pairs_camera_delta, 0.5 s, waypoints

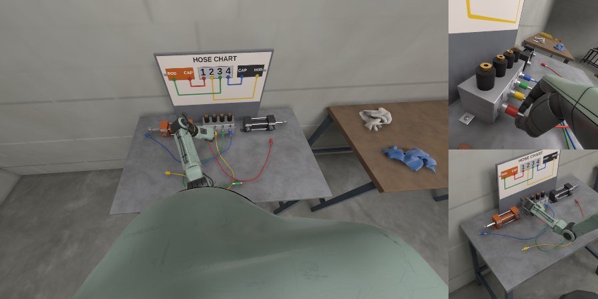R -106 -82 976, -2 26 97, 100 -6 4, 1, tips 20 42 148, 22 71 150, 8 54 76, -13 51 68. Base. Head -20 57. Camera 831, 0 -54 -84

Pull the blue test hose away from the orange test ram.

position x=+0 y=+1 z=+0 grip=+10 thumb thumb_x=-1 thumb_y=-7 thumb_z=+1 index index_x=-1 index_y=+6 index_z=+0 middle middle_x=+0 middle_y=-1 middle_z=+9 ring ring_x=+0 ring_y=-2 ring_z=+11
